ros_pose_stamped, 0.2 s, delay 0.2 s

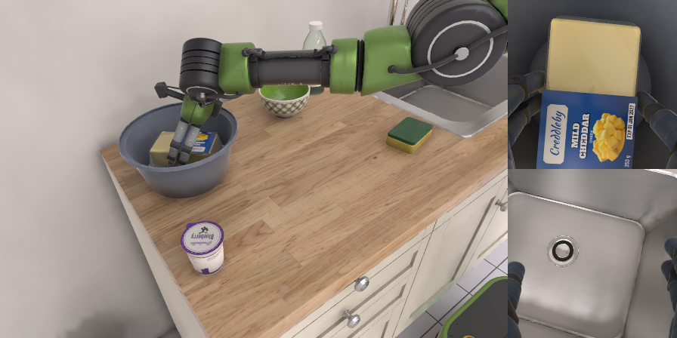R 588 -222 84, 54 16 -82, 34 -94 4, 126, tips 0 -75 146, 12 74 147, -12 74 147. L 673 703 71, 29 31 -91, 72 -69 0, 78, tips 0 46 145, 12 -49 147, -12 -50 147. Camera 69 901 500, 66 -40 -64, -56 -83 -7
right_pose: {position: {x: 0.5879, y: -0.2224, z: 0.0839}, orientation: {x: -0.939, y: -0.170, z: -0.296, w: 0.032}}
right_gripper: {position: 0.1261}
right_thumb: {thumb_x: 0.0000, thumb_y: -0.0748, thumb_z: 0.1456}
right_index: {index_x: 0.0115, index_y: 0.0736, index_z: 0.1467}
right_middle: {middle_x: -0.0115, middle_y: 0.0736, middle_z: 0.1467}
left_pose: {position: {x: 0.6731, y: 0.7032, z: 0.0714}, orientation: {x: -0.898, y: -0.384, z: -0.200, w: 0.085}}
left_gripper: {position: 0.0779}
left_thumb: {thumb_x: 0.0000, thumb_y: 0.0455, thumb_z: 0.1450}
left_index: {index_x: 0.0115, index_y: -0.0485, index_z: 0.1468}
left_middle: {middle_x: -0.0115, middle_y: -0.0505, middle_z: 0.1466}

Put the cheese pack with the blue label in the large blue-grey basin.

right_pose: {position: {x: 0.5879, y: -0.2225, z: 0.0839}, orientation: {x: -0.939, y: -0.170, z: -0.296, w: 0.032}}
left_pose: {position: {x: 0.6732, y: 0.7033, z: 0.0716}, orientation: {x: -0.896, y: -0.387, z: -0.199, w: 0.085}}
left_gripper: {position: 0.0848}
left_thumb: {thumb_x: 0.0000, thumb_y: 0.0498, thumb_z: 0.1451}
left_index: {index_x: 0.0115, index_y: -0.0525, index_z: 0.1467}
left_middle: {middle_x: -0.0115, middle_y: -0.0545, middle_z: 0.1465}
